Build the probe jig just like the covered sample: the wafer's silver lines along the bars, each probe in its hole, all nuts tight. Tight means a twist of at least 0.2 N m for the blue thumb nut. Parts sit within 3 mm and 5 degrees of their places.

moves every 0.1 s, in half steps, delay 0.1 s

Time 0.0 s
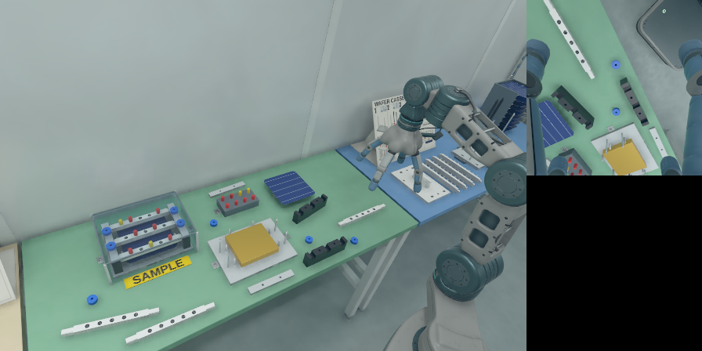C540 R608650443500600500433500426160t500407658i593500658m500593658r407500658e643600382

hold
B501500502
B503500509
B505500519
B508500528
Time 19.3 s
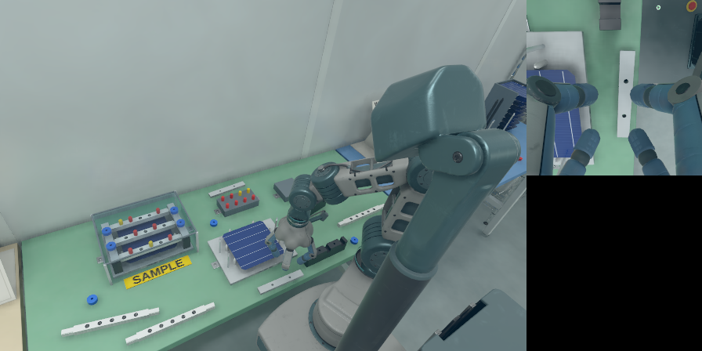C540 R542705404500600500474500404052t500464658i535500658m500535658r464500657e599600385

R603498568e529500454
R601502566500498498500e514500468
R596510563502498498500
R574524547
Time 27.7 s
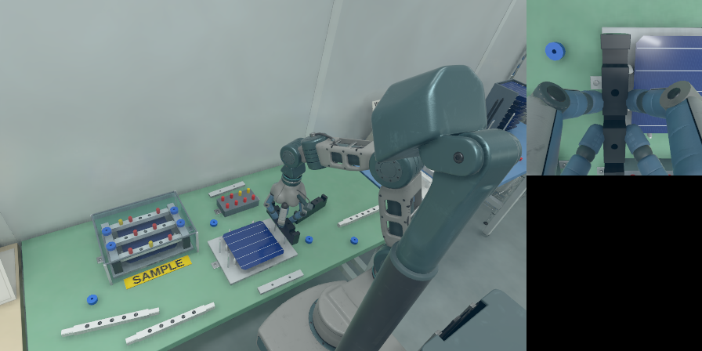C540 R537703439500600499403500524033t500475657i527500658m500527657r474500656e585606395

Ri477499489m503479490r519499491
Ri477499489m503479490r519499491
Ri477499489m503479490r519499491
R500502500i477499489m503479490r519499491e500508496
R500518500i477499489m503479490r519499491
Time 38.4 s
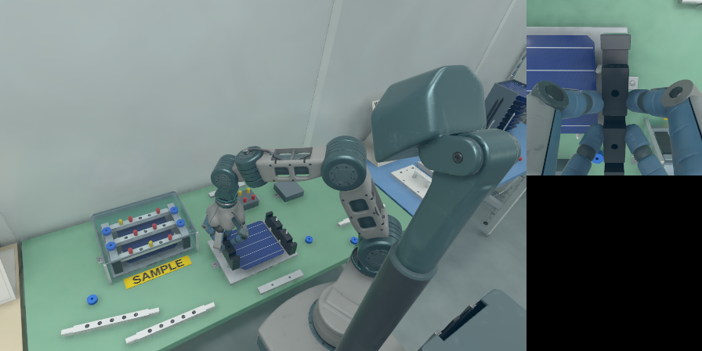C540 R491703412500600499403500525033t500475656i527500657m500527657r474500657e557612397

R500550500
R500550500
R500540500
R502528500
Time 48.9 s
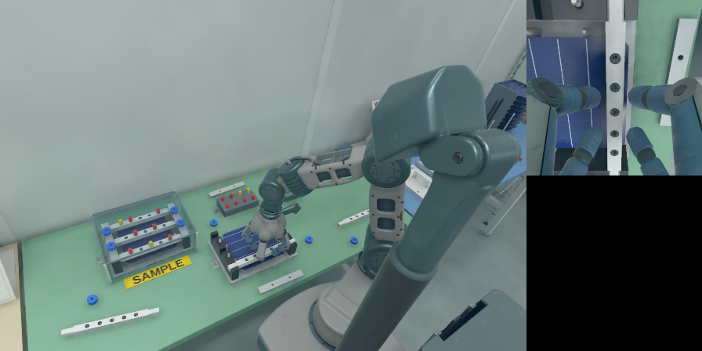C540 R522708412500600499475499403045t500468657i532500658m500532657r468500657e579603393

R474436485500502500500
R448446470e485502496
R416470454500504498500e448510502
R396494442500508498500
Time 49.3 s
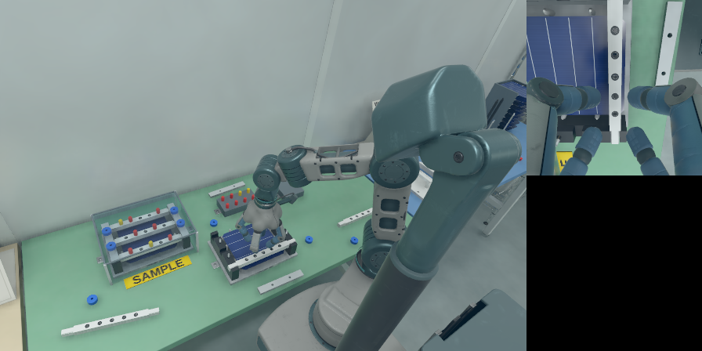C540 R515697408499600500474499403045t500468657i532500658m500532657r468500657e580602392

R383508436500508500500
R381508434500508500500
R383506434500506500500
R383508434500506502500
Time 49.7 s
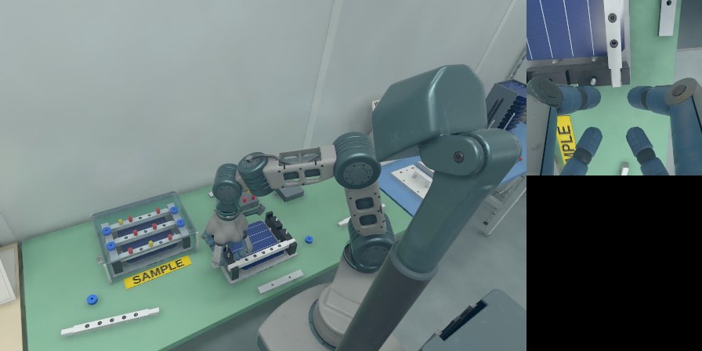C540 R491698395501600500468500405045t500468657i532500658m500532657r468500657e560606393

R383508436500508502500e395540485
R383506436500508502500
R383506436500508502500
R383508434500506502500
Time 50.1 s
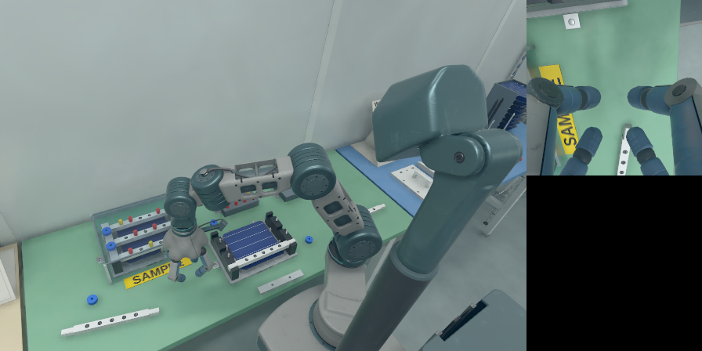C540 R466699381501600500463500407045t500468657i532500658m500532657r468500657e537614391

R383508434500506502500
R383508436500508502500
R383508436500508502500e390556459
R387510437500506504500
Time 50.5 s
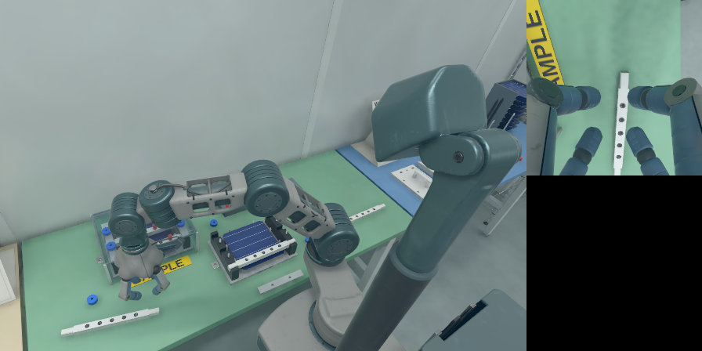C540 R438701366501600500458501409045t500468657i532500658m500532657r468500657e507626382

R405528447500506504500
R429546461
R459562481
R485566496
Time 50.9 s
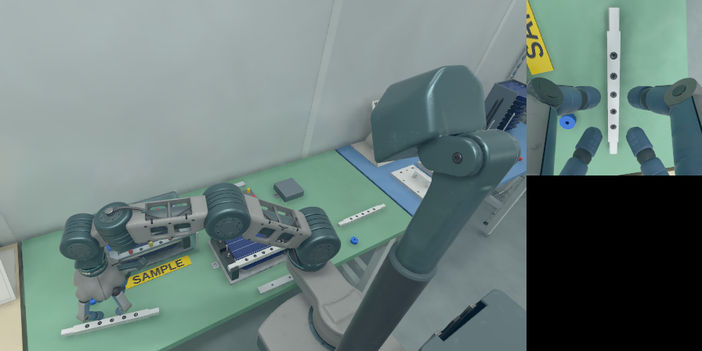C540 R422709357501600501455501411045t500468657i532500658m500532657r468500657e492636375

R500560502
R502550504
R500530502
hold
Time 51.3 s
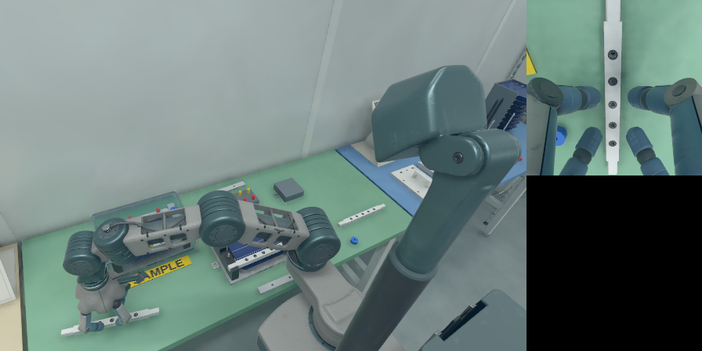C540 R422719357500600501455501411045t500468657i532500658m500532657r468500657e491639375

hold
hold
hold
R500514502
R498528502500502500500
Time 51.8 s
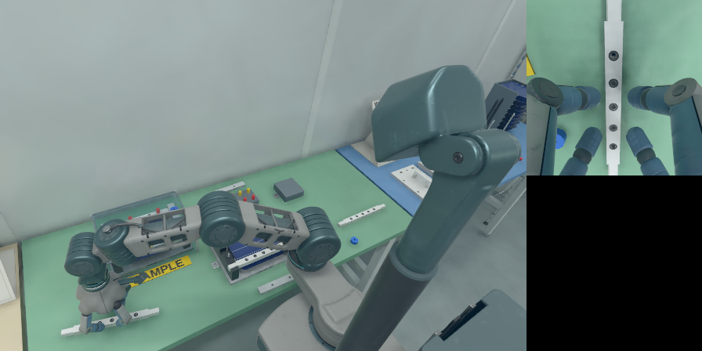C540 R422720357500600500455500411045t500468657i532500658m500532657r468500657e491640375

R498536502e496522500
R500530500e498522500
R502518500e498514500
R500504500e498504500
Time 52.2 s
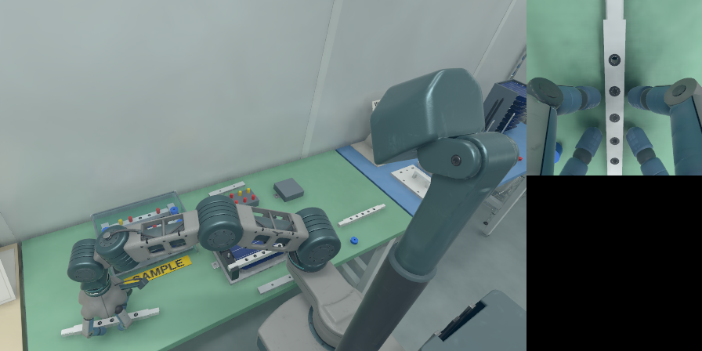C540 R422727358500600500455500411045t500468657i532500658m500532657r468500657e490644375

Re500498500
hold
hold
hold
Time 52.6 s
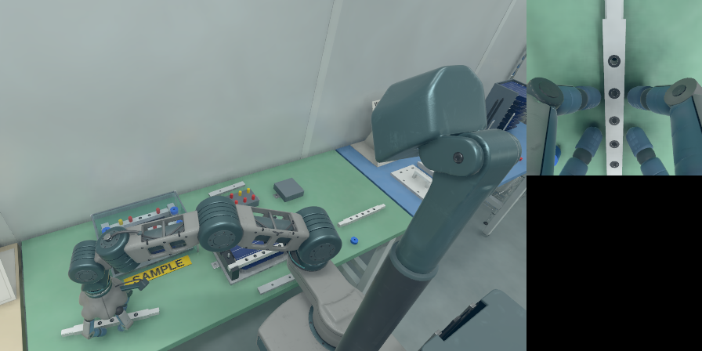C540 R422727358500600500455500411045t500468657i532500658m500532657r468500657e490644375

Rt500505500i495500500m500495500r504500500
hold
Rt500505500i495500500r504500500
Rt500505500i495500500m500495500r504500500
Rt500505500i495500500m500495500r504500500
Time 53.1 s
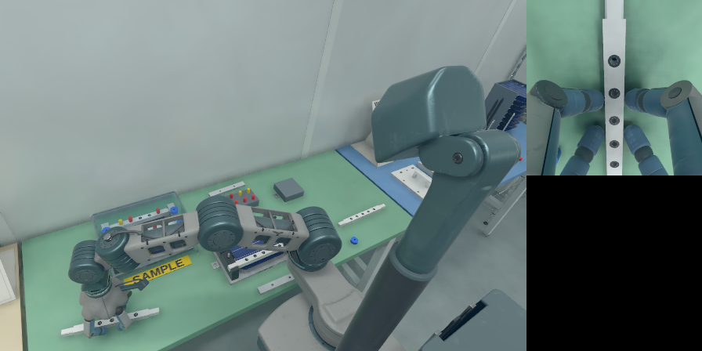C540 R422727358500600500455500411036t500473657i527500658m500528657r471500657e490644375

Rt500505500i495500500r504500500
Rt500499500i499500500m500498500r504500500
Rt500499500m500501500r504500501
Rt500504499i495500498m500496499r502500499
Rt500508497i490500496m500491496r506500497
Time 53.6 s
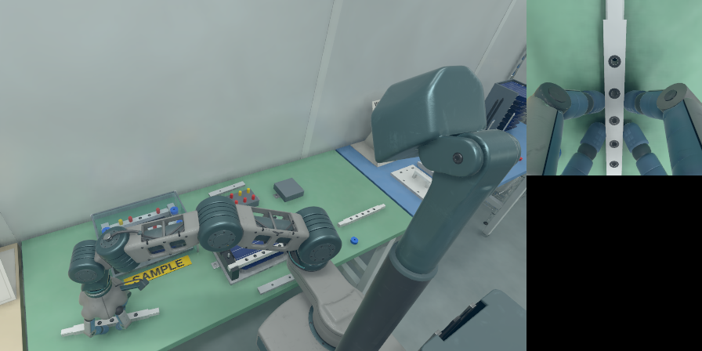C540 R422727358500600500455500411029t500476658i524500658m500524658r476500658e490644375

Rt500510496i485500494m500486494r511500494
Ri486500494r512500494
R500488500r511500495
R500470500
R500452500
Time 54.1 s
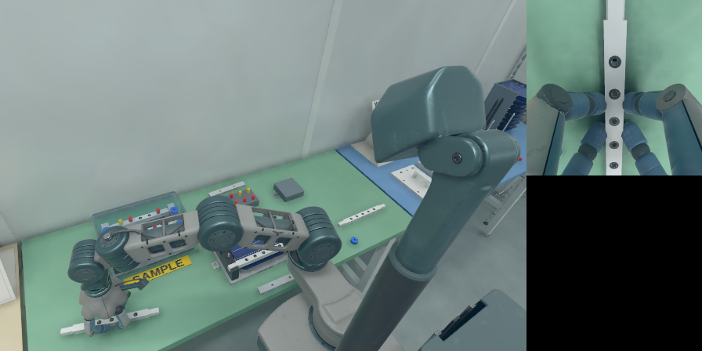C540 R422724358500600500455500411026t500478657i523500658m500523657r477500657e490642375

R500442500
R500440500
R500440500
R500440500
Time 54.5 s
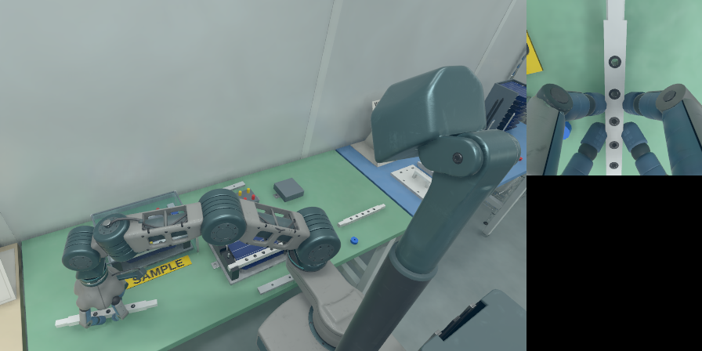C540 R422714358500600500455500411026t500478657i523500658m500523657r477500657e491638375

R500440500
R507440505
R520438516500498500500
R547450535500496498500e546472529
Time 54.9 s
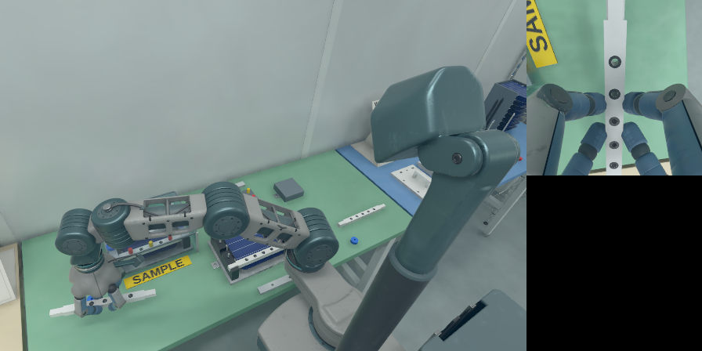C540 R424699359500600500455500411026t500478657i523500658m500523657r477500657e494631376

R578472559500494498500
R598490574500494500500
R607498579500494500500
R606500577500492498500
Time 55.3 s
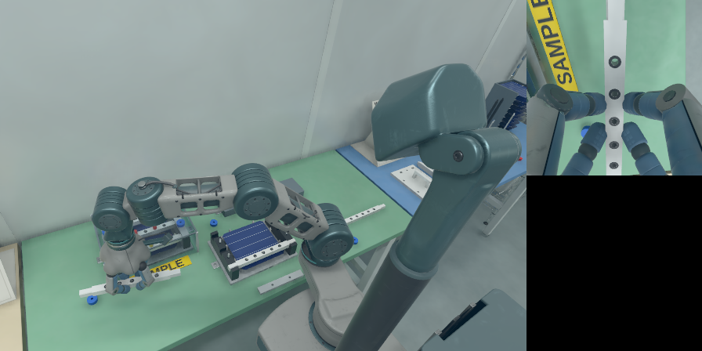C540 R442696373499600501459500409026t500478657i523500658m500523657r477500657e513623386

R604500578500492498500
R604500578500492498500
R607500579500494498500e600470530
R607500579500494498500i486500494m499488495r509500496e600474524
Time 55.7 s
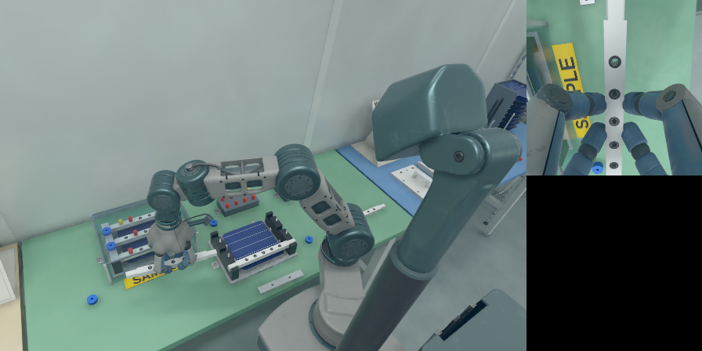C540 R462696387499600500464500407026t500478657i523500658m500523657r477500657e530616392

R607500579500492498500
R604500578500492498500
R604500578500494498500
R604500578500494500500
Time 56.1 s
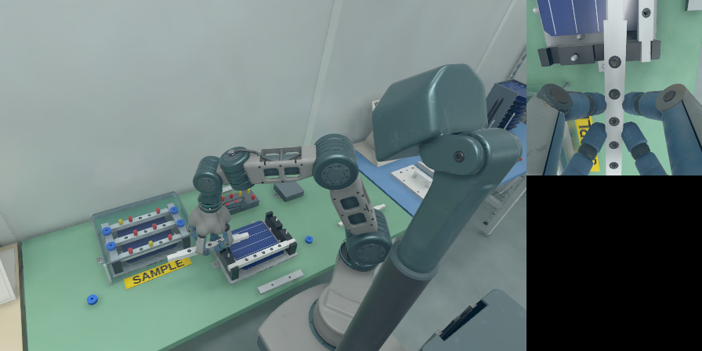C540 R484697404499600500469500405026t500478657i523500658m500523657r477500657e551610396

R605500580500492500500
R602506576502494498500
R595514571502494498500
R573528553
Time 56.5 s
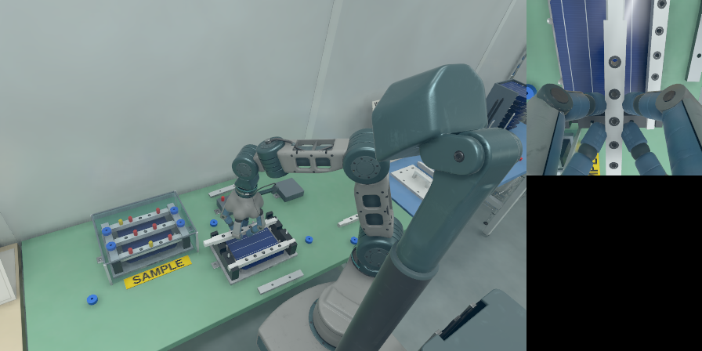C540 R506698420499600500473500404026t500478657i523500658m500523657r477500657e568605397

R540546531500498498500e508512503
R514554512m499489495
R502550502
R500534500m499489495
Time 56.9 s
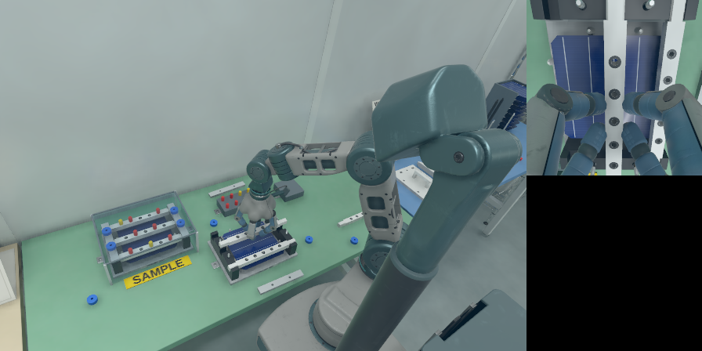C540 R514708425500600500475500403026t500478657i523500658m500523657r477500657e570607398

Rm499489495
R500502498m499489495
Rm499489495
R500500500m499489495
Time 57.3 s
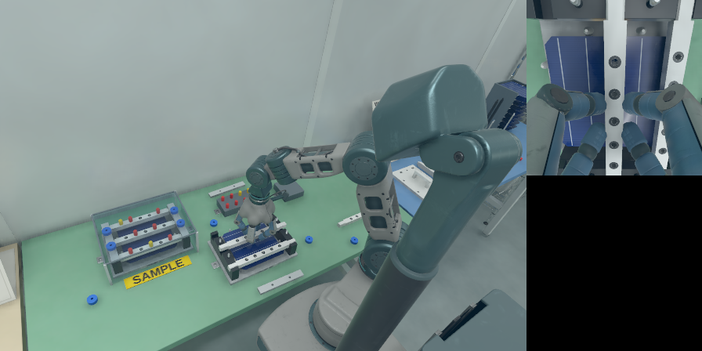C540 R514710425500600500475500403026t500478657i523500658m500523657r477500657e570608399

Rm498489495
R500506500500498500500m498489495
R500512500m498489495
R500516500m498489495
R502516502m498489495
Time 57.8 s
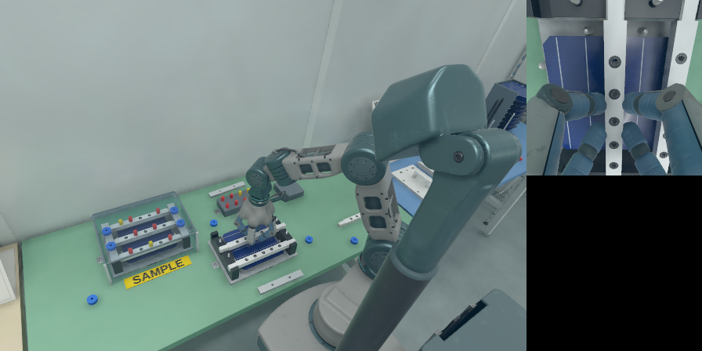C540 R514712425500600500476500403026t500478657i523500658m500523657r477500657e569608399

R500516500m498489495r509500497
R500516500m498489495
Rm498489495
Rm498489495
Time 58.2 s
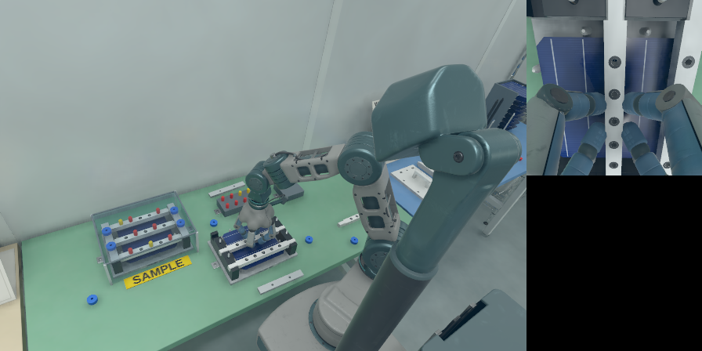C540 R514715425500600500476500403026t500478657i523500658m500523657r477500657e567609400

Rm498489495
Rm498489495
Rm498489495
R500502500t500504498i493500497m499494498r505500498
Rt500501500i501500500m500500501r501500500
Rt500498500i502500500m500502500r498500500
Rt500496500i504500500m500504500r496500500
Rt500492500i508500500m500508500r492500500
Rt500491500i508500500m500509500r491500500
R500488500t500495500i505500500m500505500r495500500
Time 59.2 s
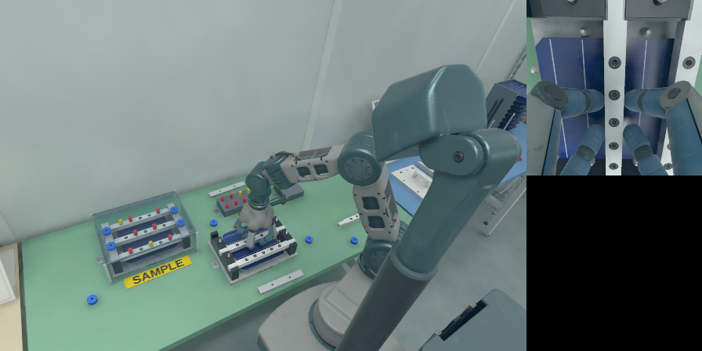C540 R514716425500600500476500403038t500471657i529500658m500529658r471500657e567609400

R500466500r499500500
R500446500
R500436502t500501500i499500500
R511436507500510500500
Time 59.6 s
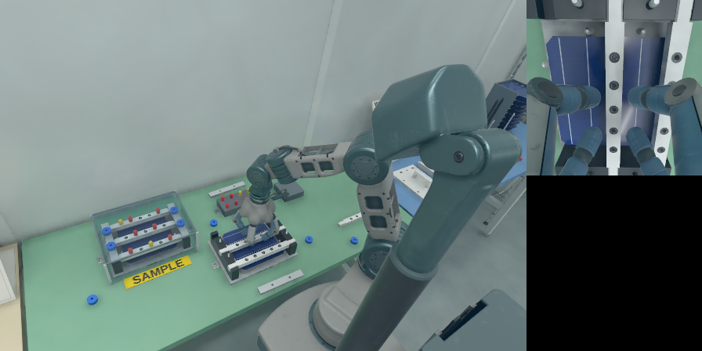C540 R514708425500600500476500403045t500468657i532500658m500532658r468500657e570607399

R530438514500526498500
R556456525500546498500
R577482537500566500500
R592500545500580500500
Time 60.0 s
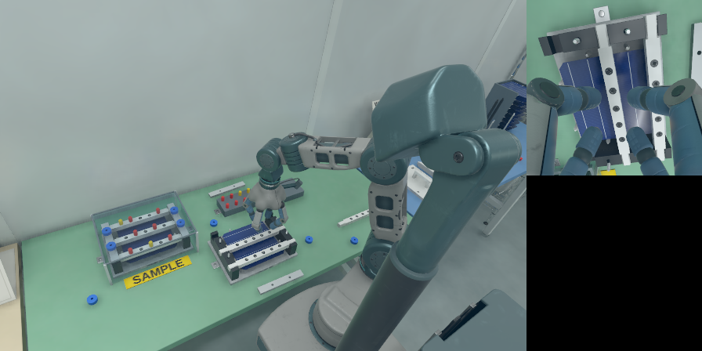C540 R525697431500600501447501415044t500469657i531500658m500532658r468500657e581603395

R596506546500584500500
R596506546500584500500
R596506544500582500500
R596506544500582500500
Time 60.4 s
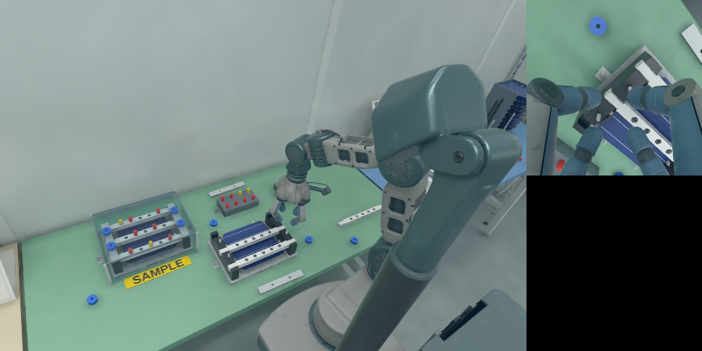C540 R543698439500600501411500455044t500469657i531500658m500532658r468500657e588602393

R596508544500584498500e529510492
R594506547500584498500e528508497
R596506544500584500500
R594506547500582500500
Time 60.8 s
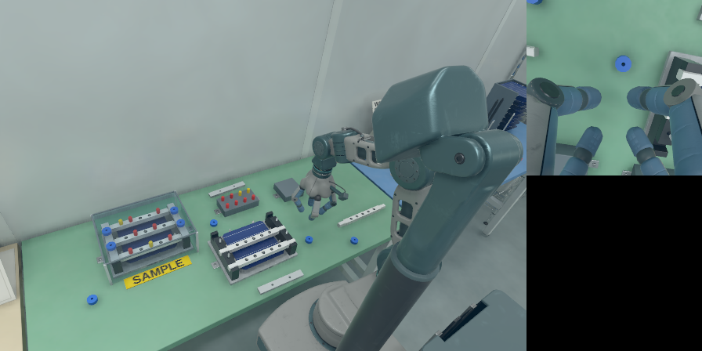C540 R563699448500600500401500514044t500469657i531500658m500532658r468500657e595604392

R596506546500582500500
R596506546502582500500
R596506546502584500500
R596506546500584500500
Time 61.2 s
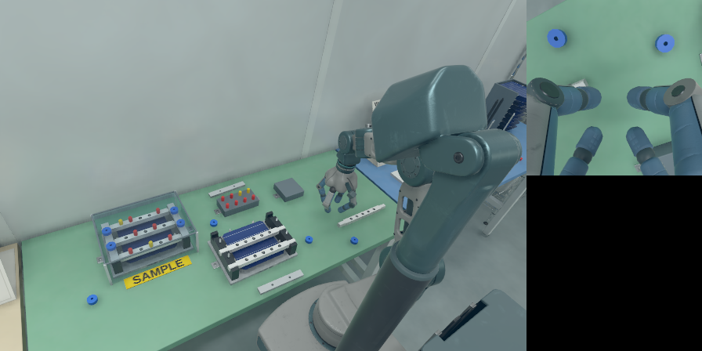C540 R583701458500600500427500569044t500469657i531500658m500532658r468500657e601604395

R594506545500584498500
R594506545500582498500e528520531
R594506545502582500500
R592516541502578500500
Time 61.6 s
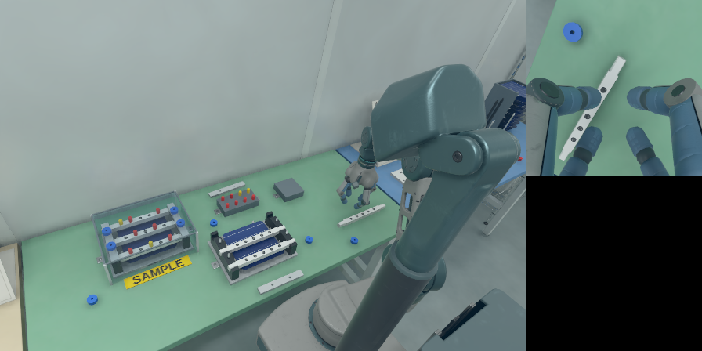C540 R606702468500600499488501599044t500469657i531500658m500532658r468500657e608609403

R579532539502568500500
R556548529500550498500
R528560513500524498500
R506562503502506500500
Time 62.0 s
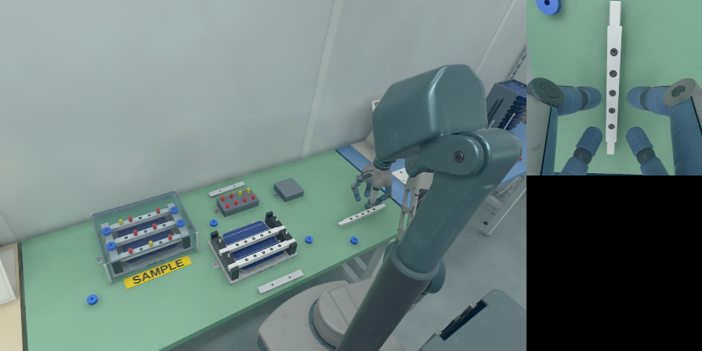C540 R618710474500600499524501597044t500469657i531500658m500532658r468500657e612612409

R498558498502500500500
R500540500
R498518500
hold
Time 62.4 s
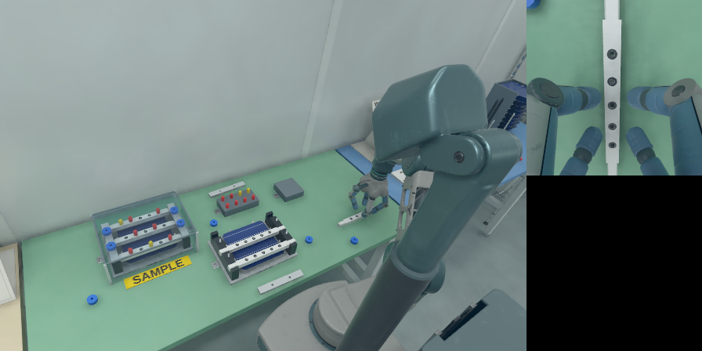C540 R619720474500600500525500597044t500469657i531500658m500532658r468500657e613616414

hold
hold
R500514498
R499528494
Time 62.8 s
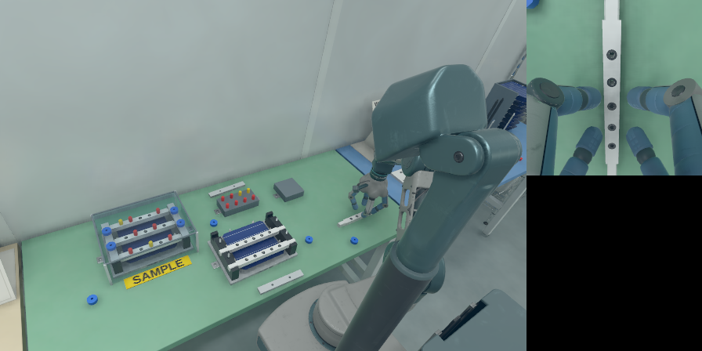C540 R619720474500600500525500597044t500469657i531500658m500532658r468500657e612616414

R501534496
R500530498
R500520498
hold
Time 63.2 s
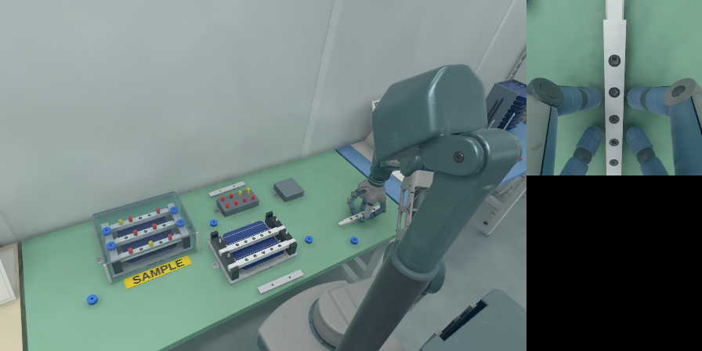C540 R619727474500600500524500597044t500469657i531500658m500532658r468500657e613618416

R500500500
Ri501500500
hold
Rt500505500i495500500m500495500r505500500
hold
Rt500505500i495500500m500495500r505500500
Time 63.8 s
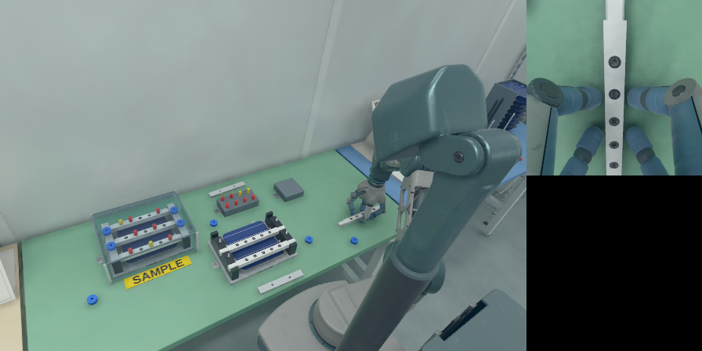C540 R619727474500600500524500597042t500470657i531500658m500531657r469500657e613618416

Rt500505500i495500500m500495500r505500500
Rt500505500i495500500m500495500r505500500
Rt500505500i495500500m500495500r505500500
Rt500501499i498500499m500499499r501500499
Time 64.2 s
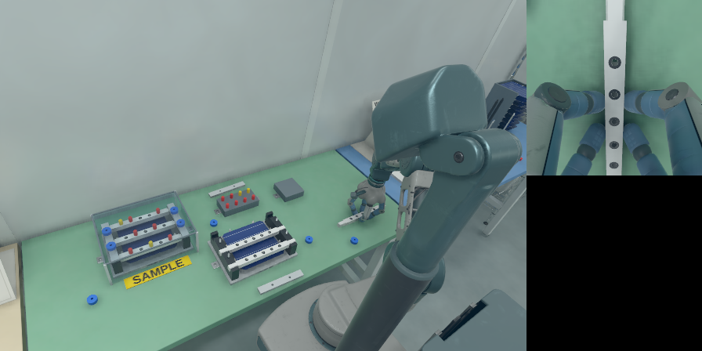C540 R618727474500600500524500597030t500476658i525500658m500525658r475500658e613618416

Rt500503498i494500497m500494497r505500497
Rt500506497i489500495m500490495r510500495
Rt500508496i487500494m500488494r512500494
R500488500t500508497m500489495r512500495
R500470500e500490482
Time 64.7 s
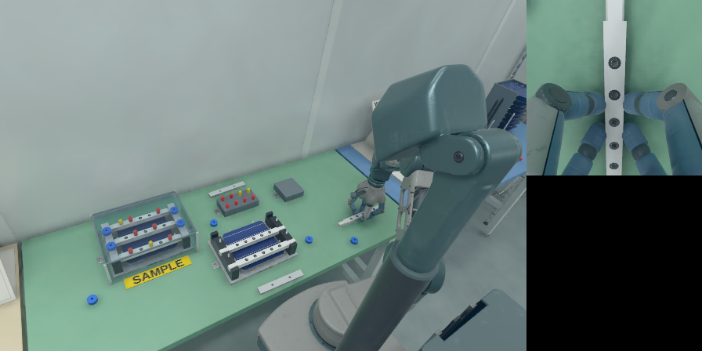C540 R619727474500600500524500597027t500477657i523500657m500523657r477500657e613618416

R500452500r511500496e501488476
R500444500
R500442500
R498442500
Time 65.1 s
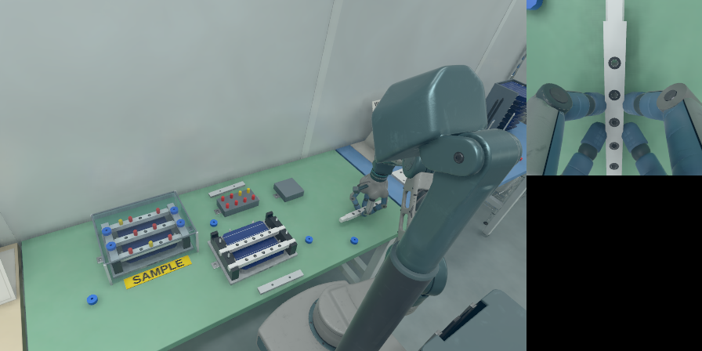C540 R619718474500600500525500597026t500478657i523500657m500523656r477500657e613616412

R481440494
R456442485
R423454477
R395472469
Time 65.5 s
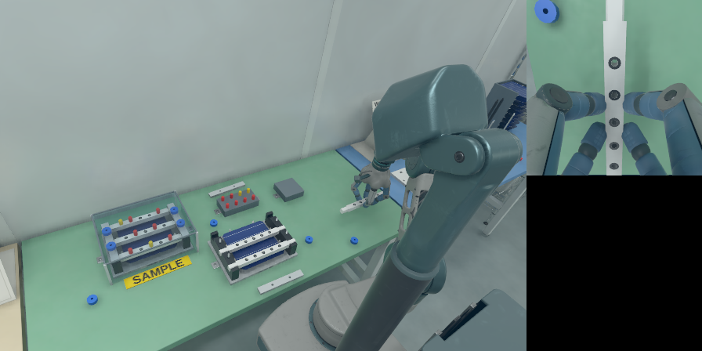C540 R612705472500600500525500597026t500478657i523500657m500523656r477500657e609609405

R380484462
R378486461
R378486461
R378486463
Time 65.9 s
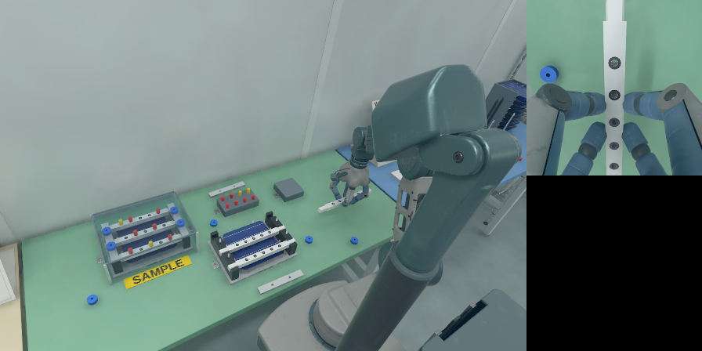C540 R591701465500600500525500597026t500478657i523500657m500523656r477500657e602606400

R376486463e467498490
R376486461
R378486461
R376486463
